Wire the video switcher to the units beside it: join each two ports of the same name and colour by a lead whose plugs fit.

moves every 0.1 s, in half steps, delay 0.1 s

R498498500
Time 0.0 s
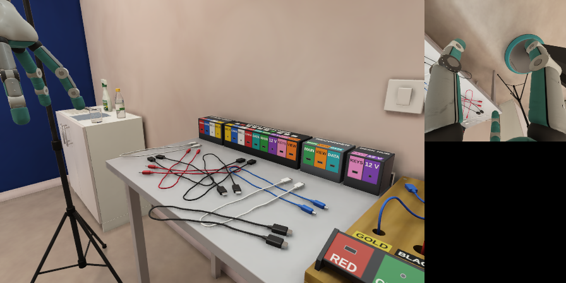C517 R422514350500600500435500576158t500410647i585472647m553573647r447573647l415472647e343398387

B502498500
B506492500
B512484500
B518476500
B524469500
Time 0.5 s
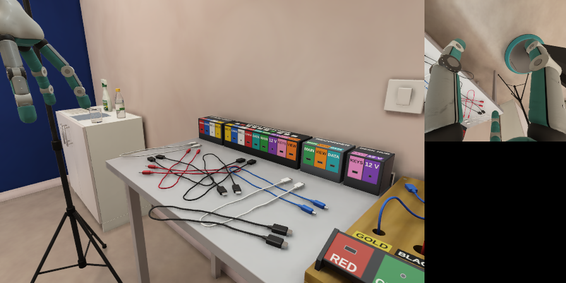C517 R428514349500600500435500576158t500410647i585472647m553573647r447573647l415472647e350398386

R506502500 B530463500
B534457500
B537452500
B540449501
B542446501
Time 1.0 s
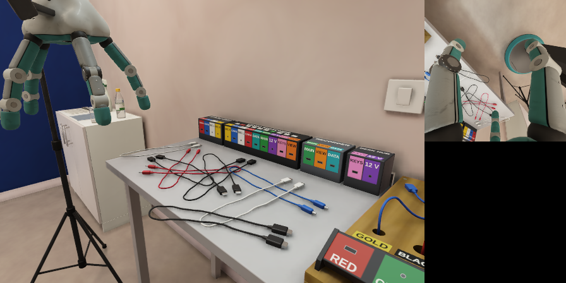C517 R458514343500600500434500576158t500410647i585472647m553573647r447573647l415472647e380398380

B543445500
B543445500
B542446500
B541448500
B538452500
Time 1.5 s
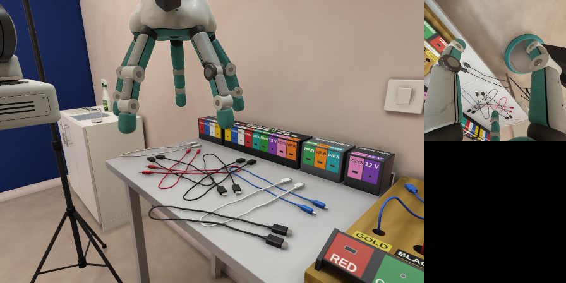C517 R494514336500600500434500576158t500410647i585472647m553573647r447573647l415472647e416398373

B534456501
B530461501
B525468500
B520475500
B514482500
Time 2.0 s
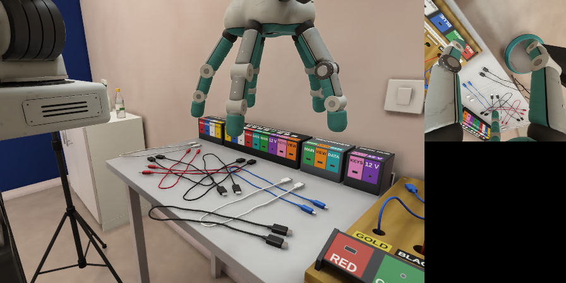C517 R519515332500600500434500575158t500410647i585472647m553573647r447573647l415472647e440398369

B508490500
hold
hold
hold
hold
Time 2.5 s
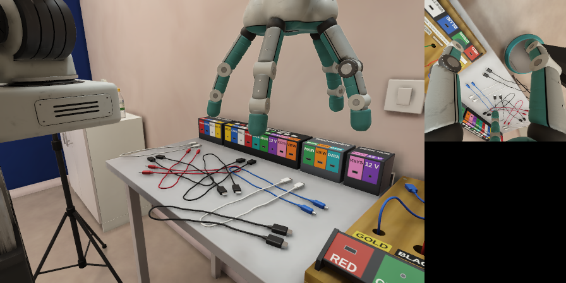C517 R521514331500600500434500575158t500410647i585472647m553573647r447573647l415472647e443398368

hold
hold
hold
hold
E507504
E529519
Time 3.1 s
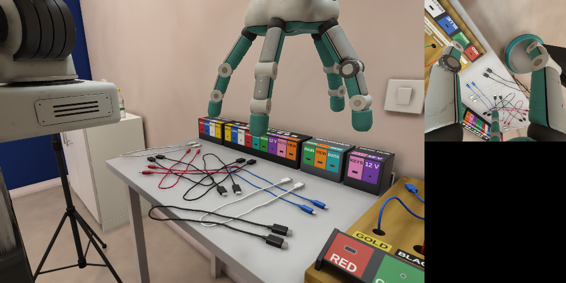C517 R521514331500600500434500575158t500410647i585472647m553573647r447573647l415472647e443398368

E561540
E591560
E606569
E601565
E576549
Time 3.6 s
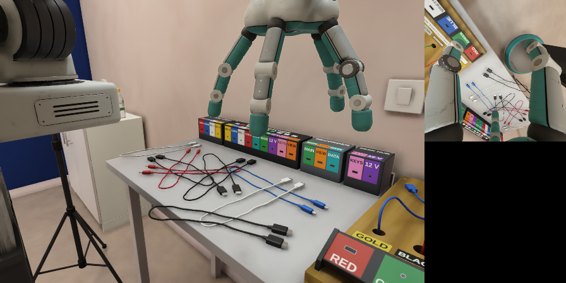C517 R521514331500600500434500575158t500410647i585472647m553573647r447573647l415472647e443398368

hold
hold
hold
hold
hold
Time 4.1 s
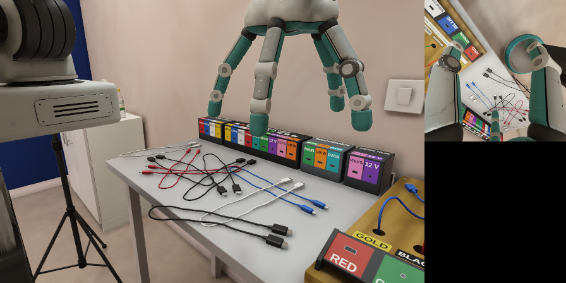C517 R521514331500600500434500575158t500410647i585472647m553573647r447573647l415472647e443398368

hold
hold
R505504508499510497500t500503500i497501500m498497500r502497500l503501500
R513510517498520496500t500507500i493502500m496494500r504494500l507502500
R518516527499528495500t500510500i491503500m494492500r506492500l509503500
R523520532498534492500t500510500i490503500m494492500r506492500l510503500
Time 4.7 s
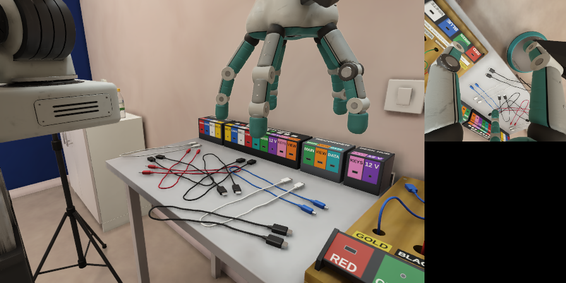C517 R524516334502600499444502583149t500417647i579474647m549567647r451567647l421474647e444398369

R523520532499538490500t500509500i490503500m494492500r506492500l510503500
R522520534501538491500t500506500i490503500m494492500r506492500l510503500
R520520536501538491500t500505500i490504500m494491500r506491500l510504500
R522518537502536489500t500505500i490504500m494491500r506491500l510504500
R519518537502536489500t500507500i490504500m494491500r506491500l510504500
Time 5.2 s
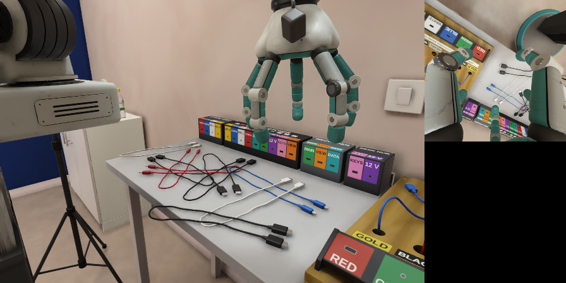C517 R530522343510599497476506597121t500428647i564480647m539554647r461554647l436480647e447399371

R518518536503538490500t500508500i489503500m493491500r507491500l510503500
R517518538504538489500t500508500i489503500m493491500r507491500l511503500
R517516538504536489500t500508500i489503500m493491500r507491500l511503500
R516516540506536490500t500509500i489504500m493491500r507491500l511504500
R514516539508536491500t500509500i489504500m493491500r507491500l511504500
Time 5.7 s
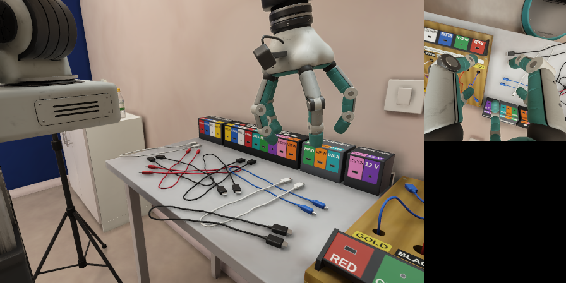C517 R536527354518598496511502599091t500441647i548484647m530541647r470541647l452484647e449399373

R514516539509536489500t500509500i489504500m493490500r507490500l511504500
R512516538509536489500t500509500i489503500m493490500r507490500l511503500
R511516539509536489500t500510500i494502500m497495500r503495500l506502500
R510514541511536490500t500511500i495501500m497496500r503496500l505501500
R508512540512536491500t500511500
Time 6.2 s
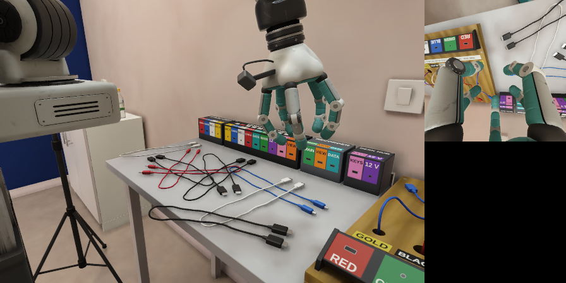C517 R540532364525597496543492590063t500456647i535489647m522530647r478530647l464488647e451400376

R508514540513536489500t500503499i494502498m496495498r504495498l506502498
R507514539513534489500t500508497i487504495m492489495r508489495l513505495
R506512541513534489500t500503500i501500500m500501500r500501500l499500500
R505510543515534490500l496499501
R505512543517534491500r496506502
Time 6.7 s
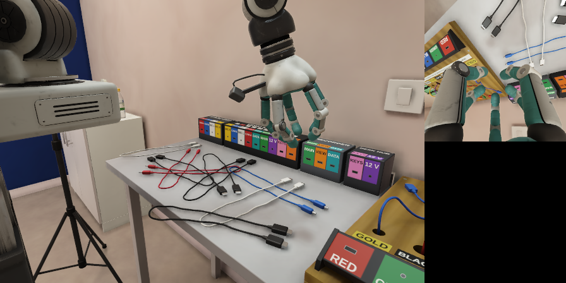C517 R542535375533594499568477570051t500465646i531490646m519526646r481526646l469490646e453401379

R503512542517534491500
R501510540517534491500m501501500
R500510542517534491500
R500510542519532493500
R499510544520532494500
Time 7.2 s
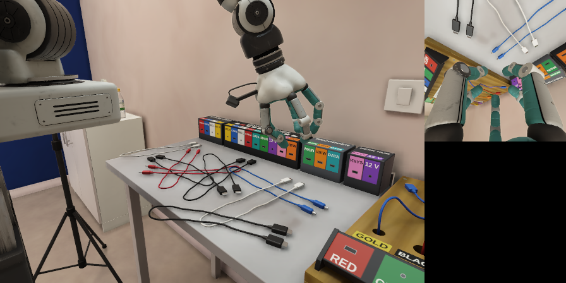C517 R543538386539592501582464544055t500464647i534489647m520529647r480529646l467489646e454401382

R497508543521532492500
R496508542521532492500
R494508541522532495500
R494508541522532495500
R493508543522530495500
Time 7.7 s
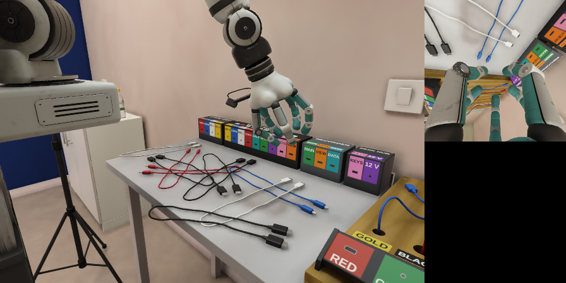C517 R543541398547588506588453507055t500464647i534489647m521529646r480529646l467489646e456402386

R492506544524530496500
R491504546525530497500
R490504543525528497500
R489504542525528497500
R489504542527528498500
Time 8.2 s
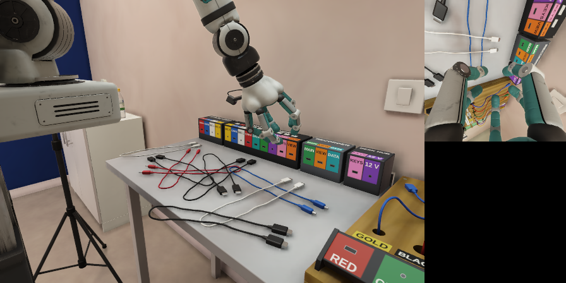C517 R541543409552585512583452472055t500464647i534489647m521529646r480529646l467489646e456403390

R487504541527528498500
R485504545529526499500
R480504549531524500500
R479504550531524500500
R477504549532522501500
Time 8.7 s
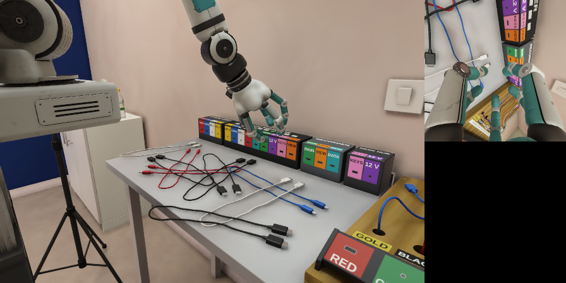C517 R537544422557580520572463442055t500464647i534489647m521529646r480529646l467489646e457404394

R474504550533522504500
R474502550533520504500
R473500549532520505500
R471502548533518508500
R468502549534518509500
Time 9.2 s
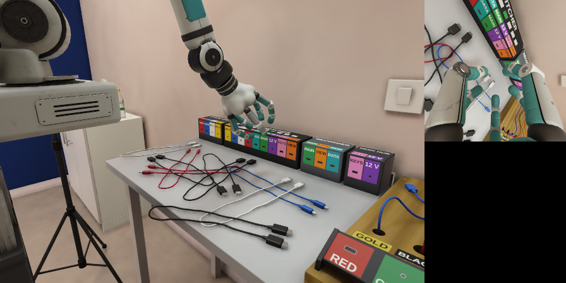C517 R530545436558575532560487421055t500464647i534489647m521529646r480529646l467489646e457405399

R467500548534518509500
R463498546533516511500
R462498543532514512500
R469498535528512512500
R477498526523510509500
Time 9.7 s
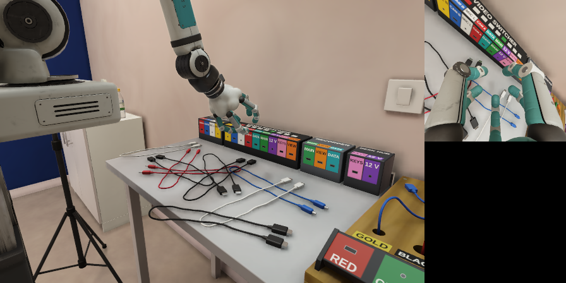C517 R522545449557570544548516414055t500464647i534489647m521529646r480529646l467489646e456406404

R486498512513506506500
R493500503
hold
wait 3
R499496495
hold
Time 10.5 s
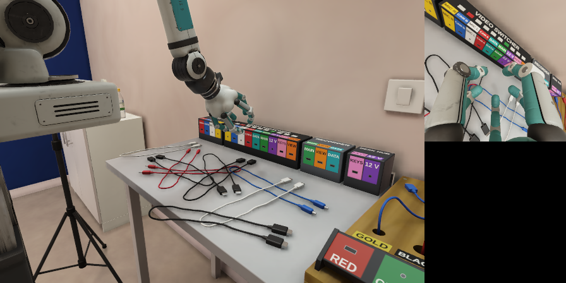C517 R520545451556568547545522413055t500464647i534489647m521529646r480529646l467489646e456406405

hold
hold
R485504510500494500500t500502500i498501500m499499500r500499500l501500500
R468510525500486500500t500506500i495502500m498496500r502496500l504501500
R450516540500480500500
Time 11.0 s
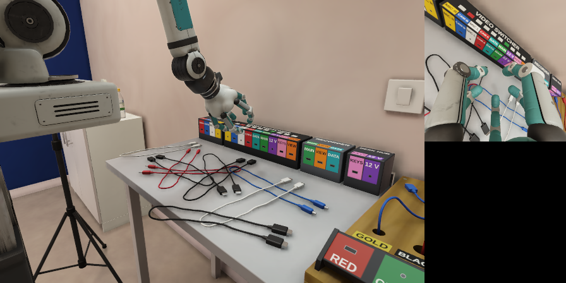C517 R518546452555568548548522415054t500465647i533489647m520529646r480528646l467489646e456406406

R438522552502474501500t500505500i495501500m497496500r503496500l504501500
R429526560502470501500m497496500r503497500l504501500
R424526564500468500500t500504498i495502498m497496498r503496498l504501498
R421526565500468500500t500501500i499501500m500499500r500499500l500500501
R421526565502468501500t500501500i499501500m499499500r500499500l501500500
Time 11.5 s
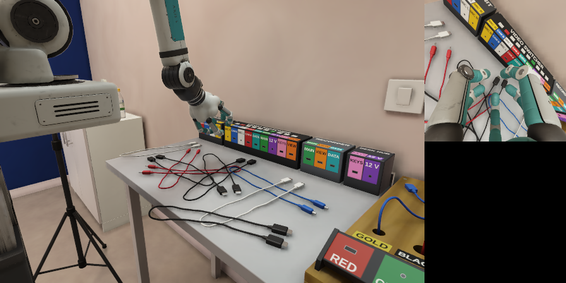C517 R500552468541569560567522429040t500473646i526492646m516523646r484523646l473491645e456411416

R424528564502468501500t500504498i495502498m497495498r503496498l505502498
R427530563502468501500t500499500i500499500m500500501r500500501l501500500
R434534556500470500500i501499501l500500501
R443536548500474500500
R460532532502480501500
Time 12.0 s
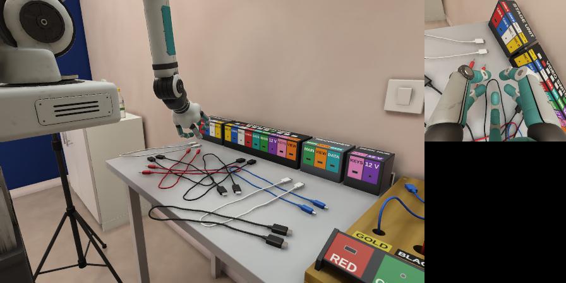C517 R480561485523569569584522450039t500472646i526491646m516522647r483522647l474491646e455419429

R474524519502486501500
R489512507500492500500
hold
R499498497
hold
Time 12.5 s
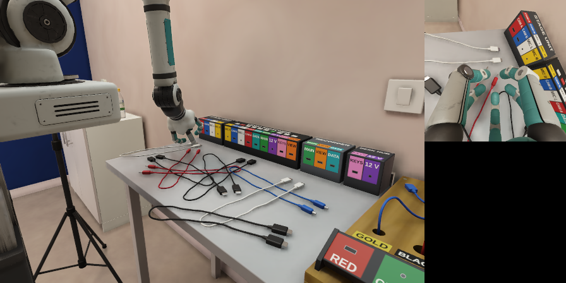C517 R475566490517569571588522458040t500472646i526491647m517522647r483523647l473491647e456422433

R501500498
R512502507502500501500
R522508518
R531522526
R535534528
R524546519502500501500
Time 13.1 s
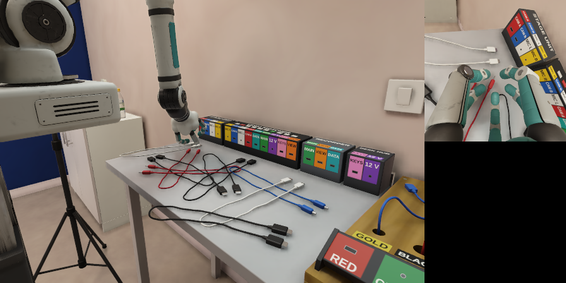C517 R480569494516568571588523458040t500472646i526491647m517522647r483523647l473491647e460428436

R509550508
R501542498
R499528497
R499514497
Rt500501500i498501500m498498500r502498500l502501500
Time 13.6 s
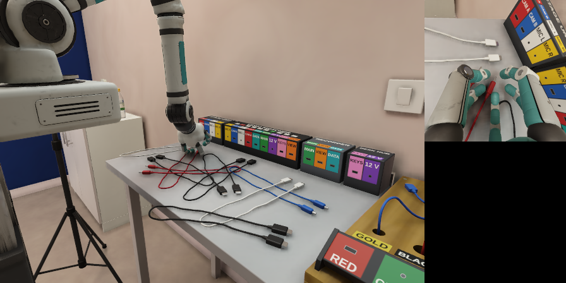C517 R483580497516568572588523459040t500472646i526491647m517522647r483523647l473491647e464437440

R499502495t500505500i494502500m496495500r503496500l505502500
R500504493t500508500i491503500m494493500r505493500l508503500
R500504493t500510500i489504499m494491499r506491500l510503500
R500504493t500511500i489504499m493490499r506490500l510504500
R500504493t500510500i494502499m497495499r499500499l499500499
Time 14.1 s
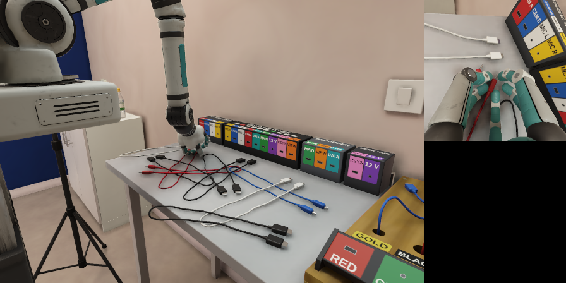C517 R482581496516568572588523459022t500481647i517494647m511515647r490517647l482493647e465438441

R499502495t500505500i495502500m497496500l497501499
Rt500501500i499500500m499499500r499497499l501503499
Rt500502498i495501497m497496497r504491497l508505497
Rt500505496i491503494m494492494r507487495l513507495
Rt500506496i491503494m494492494r507487494l513507494
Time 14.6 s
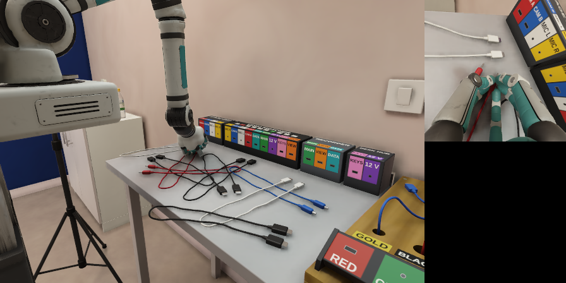C517 R482582495516568572588523459011t500488646i511496646m506509646r493515646l485492646e465438441

R499498497t500501499i497501498m498497498r502492497l506506497
Rt500499500i499500499m500499499r500494498l503505498
hold
R499496497i498501499m499499499
R502484497t500501500
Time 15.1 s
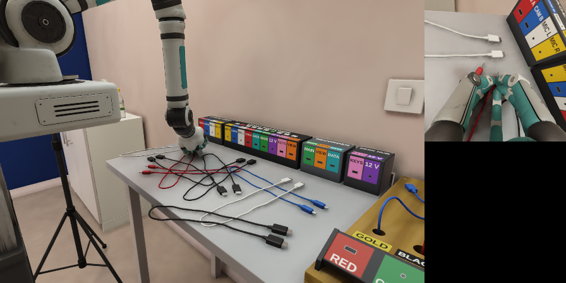C517 R482582495516568572588523459010t500488645i511496645m507509645r495514647l487492646e465438441

R505470499500502500500
R512464503500512500500
R520468505500524500500
R527478509500532500500
R532484510500534500500
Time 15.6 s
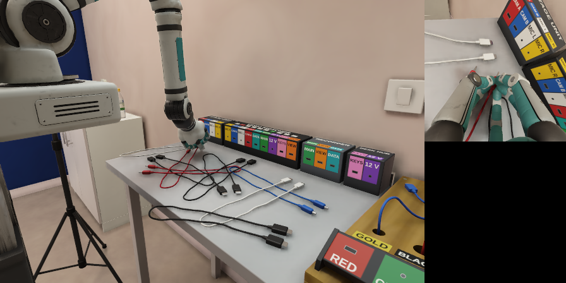C517 R486575496524568569582523448010t500488645i511496645m506509645r494514647l487492646e460432439

R533488511500534500500
R533490511500534500500
R533492511500536500500
R534492509500536500500
R535492512498534499500
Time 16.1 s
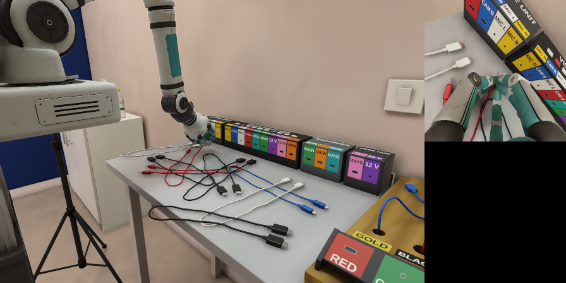C517 R495573499544568558562524425010t500488645i511496645m506509645r494514647l487492646e455431443

R533492511498532499500
R532492510500522500500
R529492506500512500500
R520494502
hold
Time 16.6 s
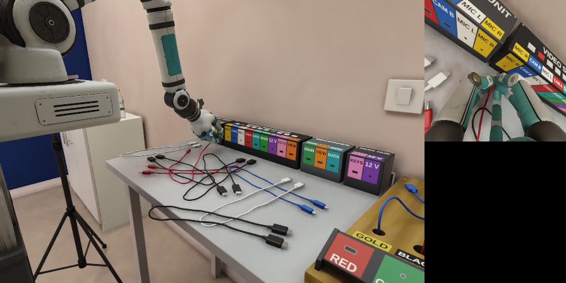C517 R504572502555569548546523414010t500488645i511496645m506509645r494514647l487492646e453432444

hold
hold
hold
hold
R504496500503504495500
R509496505504506493500
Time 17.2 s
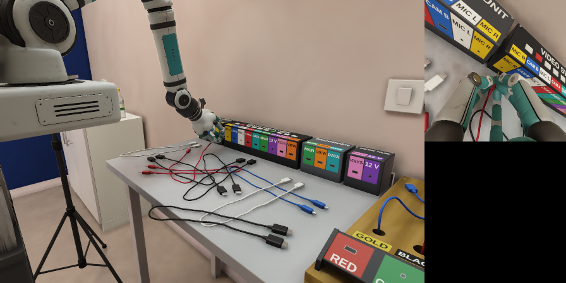C517 R505571502556568547545523414010t500488645i511496645m506509645r494514647l487492646e453432444

R509496508503504495500
R510496506
R509494505
R505496503
R504498500
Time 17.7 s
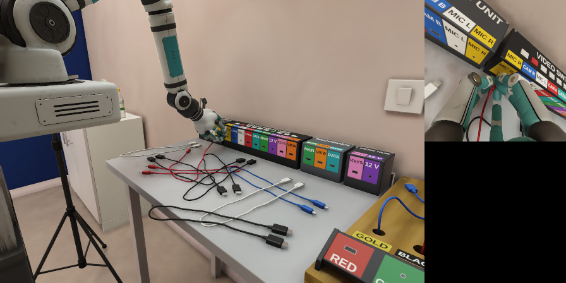C517 R507571504559566547544523413010t500488645i511496645m506509645r494515647l486492646e453433445

R506502501
R508500502
R509498505r501493497
hold
hold
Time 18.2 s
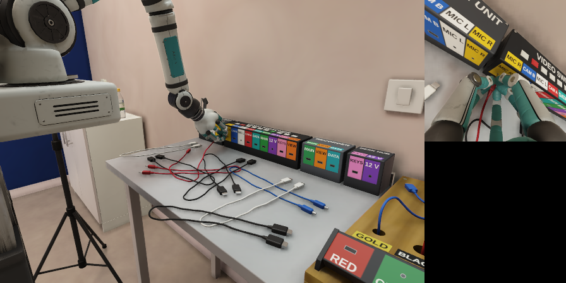C517 R508571505558566547544523413010t500488645i511496645m506509645r494515647l486492647e454434445

hold
hold
hold
R503496499
hold
hold
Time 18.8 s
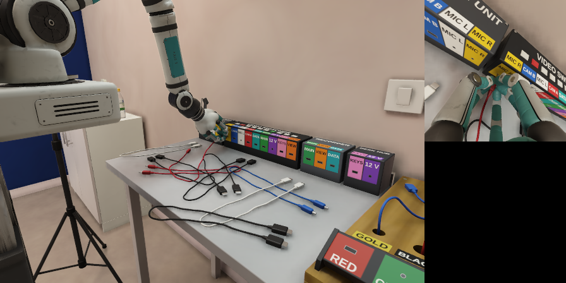C517 R508571505559566547544523413010t500488645i511496645m506509645r494515647l486492647e454434445

hold
R502496501
R503496502
R505496503
R507498504
R509498505
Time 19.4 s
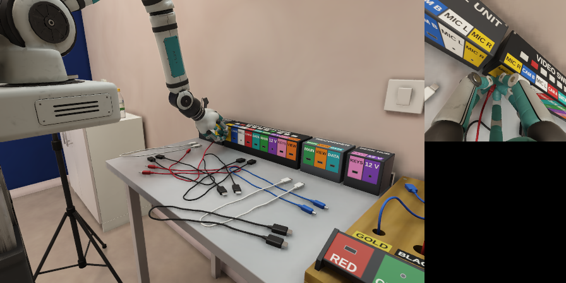C517 R509571506559566547544523413010t500488645i511496645m506509645r494515647l486492647e454434445

R510498506
R510496506
R510496506
hold
hold
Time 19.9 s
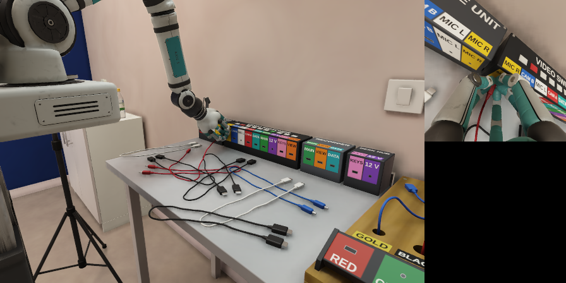C517 R510571507558566547544523413010t500488645i511496645m506509645r494515647l486492646e455435445

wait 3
Ri498501499r501493498l504504498
R503498499t500495500i504499500m503503501r497498499l499503499
Rt500488501i511497501m508510502r493504500l492500500
R501498498t500486501i515495502m510513502r490508500l488499500
R499494497t500489501i517495503m508511501r491508500l488499500
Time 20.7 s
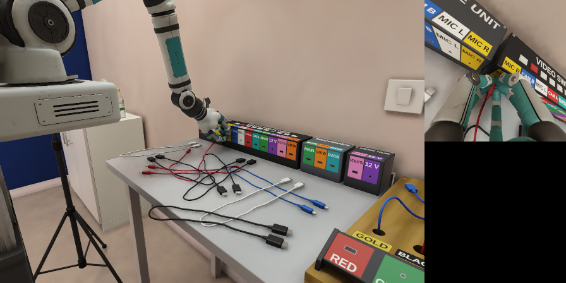C517 R510571507559566547544523413022t500480646i511496643m510514646r491517646l482492646e455435445

R498488496i519494504r493506500
R498480496i519494504r498502500l497500500
R498474496t500502500i509497504m499499500r501498500l502501500
R499464497t500505500i502500503m497496500r503496500l504501500
R498456496499498502500t500505500i500500502r503496500l504501500
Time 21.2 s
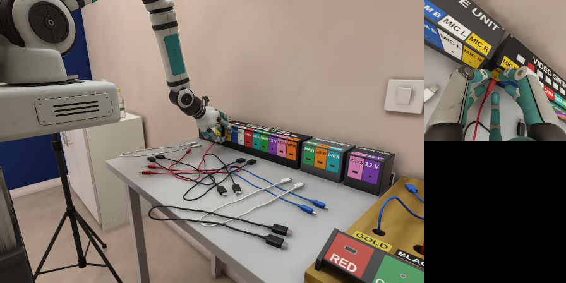C517 R509568506559566547544523413038t500474647i524492645m516522646r484522647l474492646e453431443

R487456487498496503500t500504500i498501501m497496500r503496500l504501500
R477464477t500502499i497501499m498498499r502497499l503501499
R472476474499498502500t500506497i491503496m495493496r505493496l508503496
R473488475499498502500t500501500i499500500m500499500r501499500l502501500
R483496482t500502499i498501499m498498499r502498499l502501499
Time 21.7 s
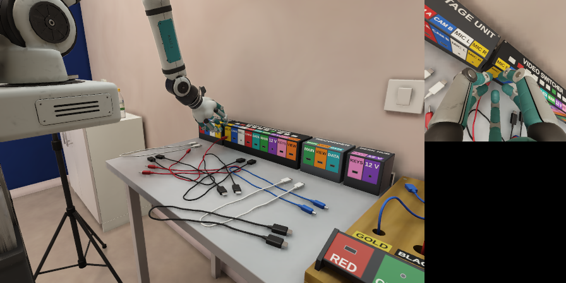C517 R504559502556567548546523414022t500481645i518494645m511515645r489515645l481494644e449423438

Rt500503499i495501498m497496498r503495498l505501498
Rt500498501i502499501m501502501r499502501l499499501
Ri503499502r498503502
R501500498l496499503
R504508500
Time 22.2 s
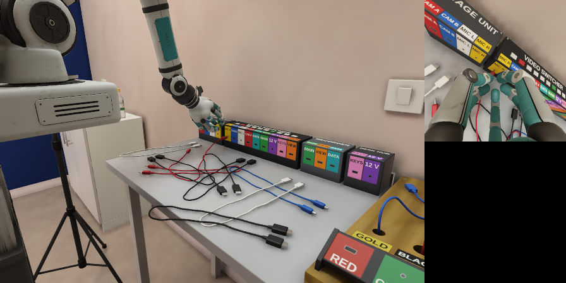C517 R503559501556568548546523414024t500479646i519494646m512516646r488516646l481494646e449422438

R509520505m501501501
R512526507499500502500
R512528507
R510528506
R507528504
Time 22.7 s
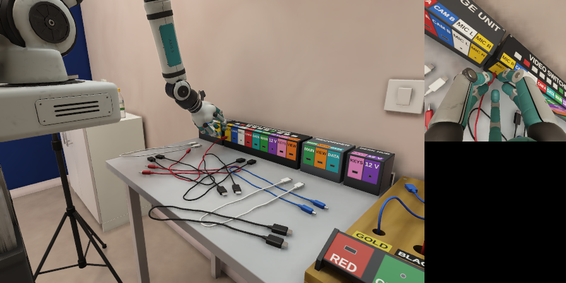C517 R505566503556568547546522414027t500479646i520493646m513517647r488517647l479493647e452428442

R503526502
R501524498t500502500i499500500m499498500r501499500l502501500
R503512499t500505500i496501500m497496500r503496500l506502500
R503504499t500508500i492503500m495493500r505493500l509503500
R504498500t500505500i491503500m497496500r503496500l506502500
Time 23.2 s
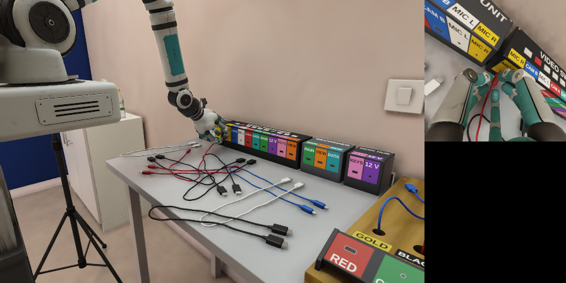C517 R506572504556568547546523414022t500482647i518494647m511515647r489515647l482494647e454433444

R503498502t500505500i495502500m496495499r500499499l506502499
R505494503t500501500i499500499m499498499r501497499l503501498
R507494504t500505497i494502495m495493495r506491495l510504494
R509492505t500511494i485505491m490487491r512483490l518506489
R512490507t500512493i484505490m490486490r512482488l520507488
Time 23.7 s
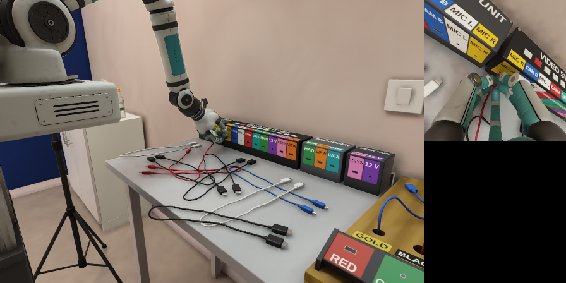C517 R507572504555569547546522414009t500488645i511496645m506509645r492513647l487495647e454433444

R518490513t500505497i492503496m496493496r507488493l513506493
R525490517t500501500i497501499m500496499r503493497l508505496
R525494520
R519496519m500496498r504492496
R521500520i495501497r505491495l510504495
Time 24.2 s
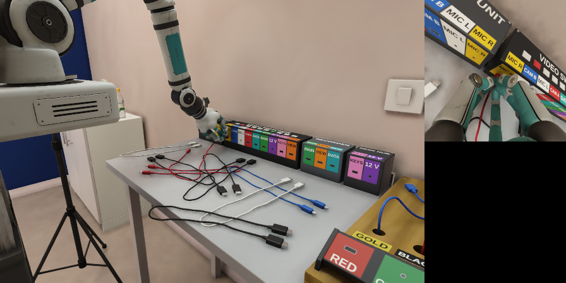C517 R508571505554570546546522414006t500490645i510498645m503508645r492512647l487495647e455433444

R521502520t500503498r505491495
R521500520
R522496518
hold
hold
R513496510t500501499i496500498m501497499r504492496l509503496
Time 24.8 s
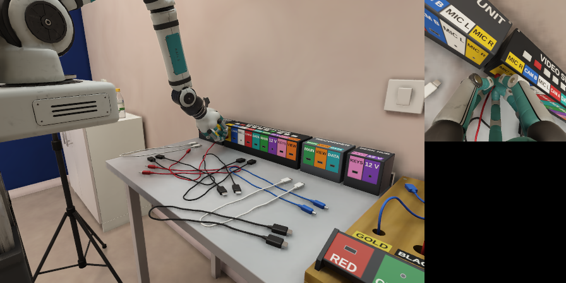C517 R508571505554570546545522414007t500490645i510498645m503508644r492513647l487495647e455433444

R504496505t500496501i502498500m505502501r501497498l502501498
R503498502t500490501i509496501m509508502r496503499l495499499
R502496501t500489502i511496502m510510503r495505500l492498500
R492490493t500492501m507508502r495505500l492498500
R482482484r496505500l493498500
